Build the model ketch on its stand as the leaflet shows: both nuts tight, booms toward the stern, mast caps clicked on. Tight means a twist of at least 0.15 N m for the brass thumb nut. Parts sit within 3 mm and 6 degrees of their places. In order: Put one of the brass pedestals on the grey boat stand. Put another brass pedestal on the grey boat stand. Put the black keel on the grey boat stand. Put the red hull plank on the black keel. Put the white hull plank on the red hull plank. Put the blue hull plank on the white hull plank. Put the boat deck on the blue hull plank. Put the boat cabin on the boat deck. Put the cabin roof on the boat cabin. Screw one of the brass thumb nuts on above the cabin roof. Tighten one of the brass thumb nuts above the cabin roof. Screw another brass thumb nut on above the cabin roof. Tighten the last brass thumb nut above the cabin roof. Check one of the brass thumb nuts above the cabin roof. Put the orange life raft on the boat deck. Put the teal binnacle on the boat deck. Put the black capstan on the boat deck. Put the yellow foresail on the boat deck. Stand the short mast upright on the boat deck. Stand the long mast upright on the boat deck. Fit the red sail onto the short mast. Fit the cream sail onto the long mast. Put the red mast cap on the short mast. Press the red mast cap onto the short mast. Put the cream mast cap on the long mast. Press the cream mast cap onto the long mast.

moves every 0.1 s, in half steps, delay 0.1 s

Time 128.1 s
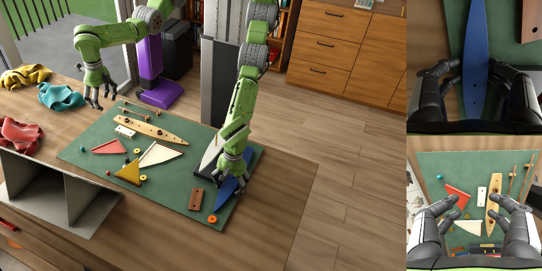C543 R406686494500600500544500590054t518465647i518535646m482535647r482465646e446636559 L524725427500600500411500545044t518529647i518469647m482468647r482533647e542642500

Lt500479493i500531489m500534488r500466488
Lt500477492i500532488m500536487r500464487
Lm500535487
Lr500464487
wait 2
L503480503
L501454506
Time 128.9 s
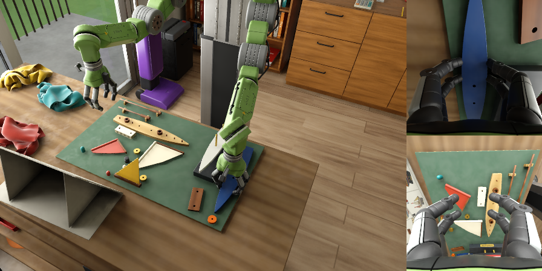C543 R406687494500600500544499590054t518465647i518535646m482535647r482465646e446636559 L524723428500600500411500545040t518528646i518472646m482470646r482531646e543642500

L495422512
L487402524
L478394536502498500500
L470396548
L463402558e492484535
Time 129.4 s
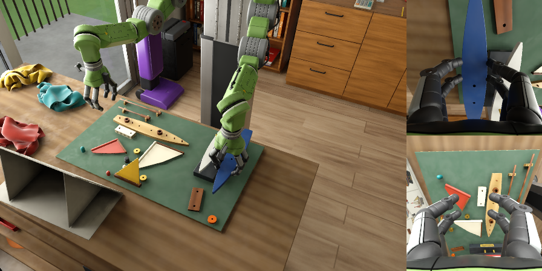C543 R406686494500600500544499590054t518465647i518535646m482535647r482465646e446636559 L519700435499600499410500544040t518528646i518472646m482470646r482531646e543639509

L461412561
L461430561
L465452558
L472486548
L479516534
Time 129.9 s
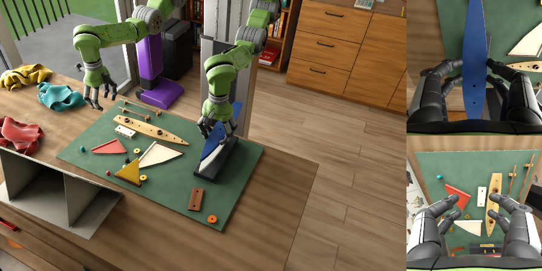C543 R406686494500600500544499590054t518465647i518535646m482535647r482465646e446636559 L510685450500600500410500544040t518528646i518472646m482470646r482531646e542636519

L488530519
L496528507
L500514502
L502502501
hold
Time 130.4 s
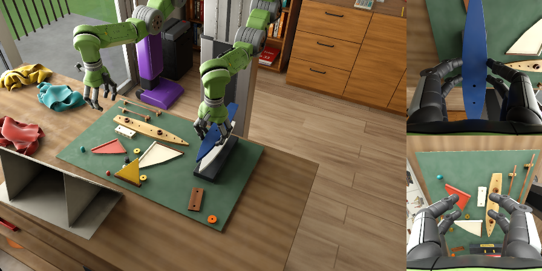C543 R406686494500600500544499590054t518465647i518535646m482535647r482465646e446636559 L508691452500600501410500544040t518528646i518472646m482470646r482531646e542638521

L501498504
hold
hold
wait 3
L501500498
L501500496502502500500
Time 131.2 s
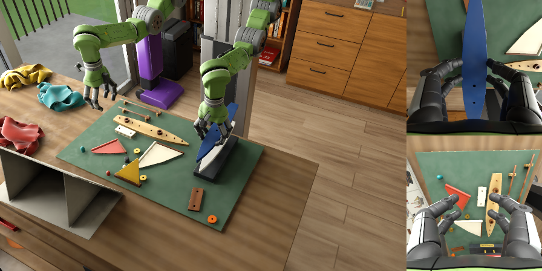C543 R406686494500600500544499590054t518465647i518535646m482535647r482465646e446636559 L508691452500600501410499544040t518528646i518472646m482470646r482531646e541638520

hold
L500498498
hold
hold
hold
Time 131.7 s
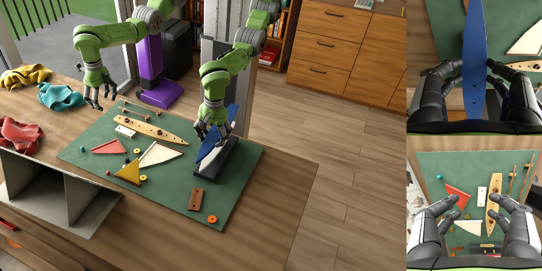C543 R406686494500600500544500590054t518465647i518535646m482535647r482465646e446636559 L508691451500600501411499545040t518528646i518472646m482470646r482531646e541638519

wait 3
L503498503502502500500
L503502503
L500508502
L500510502
L500508502
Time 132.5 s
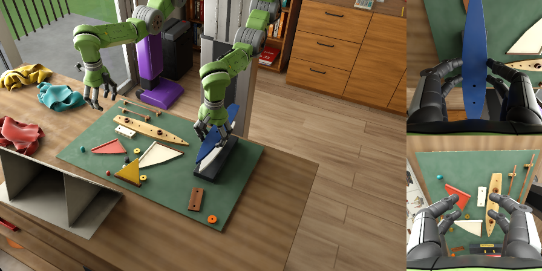C543 R406686494500600500544500590054t518465647i518535646m482535647r482465646e446636559 L508692451500600502411499546040t518528646i518472646m482470646r482531646e541638519

L500504502
hold
hold
L502502501
L502506501
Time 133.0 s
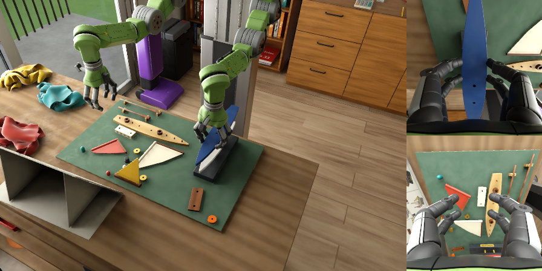C543 R406686494500600500544500590054t518465647i518535646m482535647r482465646e446636559 L508694451500600502411499546040t518528646i518472646m482470646r482531646e541639519

L500508502
L501506504
L501506504
hold
hold
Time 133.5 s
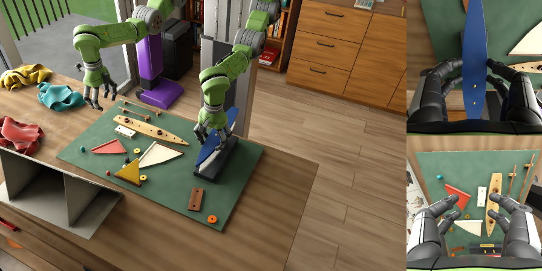C543 R406686494500600500544499590054t518465647i518535646m482535647r482465646e446636559 L508696451500600502411499546040t518528646i518472646m482470646r482531646e541639519

hold
L502508501
L502518501
L502522501
L501522504
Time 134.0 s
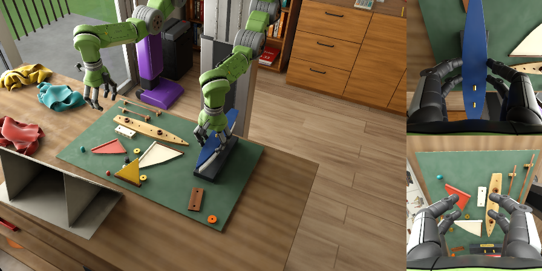C543 R406686494500600500544500590054t518465647i518535646m482535647r482465646e446636559 L508699451500600502411499546040t518528646i518472646m482470646r482531646e541640519

L501522504
L503522503
L502522501
L501518504
L501510504
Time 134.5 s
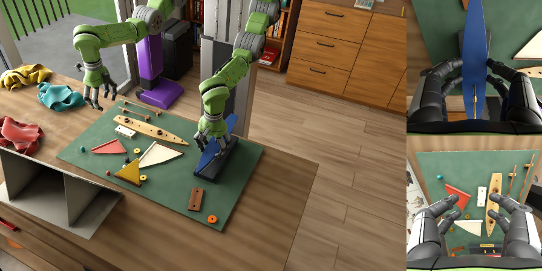C543 R406686494500600500544500590054t518465647i518535646m482535647r482465646e446636559 L508705451500600502411499546040t518528646i518472646m482470646r482531646e541643520

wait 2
L502500501t500483495i500524493m500527492r500472492
Lt500494498i500508498m500509498r500490498
Lt500501500i500499500m500499500r500501500
Lt500501500i500499500m500499500r500501500
Lt500502500i500499500m500499500r500501500
Lt500502500i500498500m500498500r500502500
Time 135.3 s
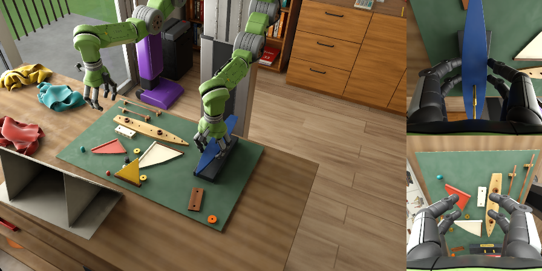C543 R406686494500600500544500590054t518465647i518535646m482535647r482465646e446636559 L508706451500600502411499546045t518530646i518470646m482467646r482534646e541643520

L500500502498500500500t500506500i500494500m500495500r500505500
Lt500506500i500493500m500494500r500506500
Lm500496500r500503500
hold
Lr500499500
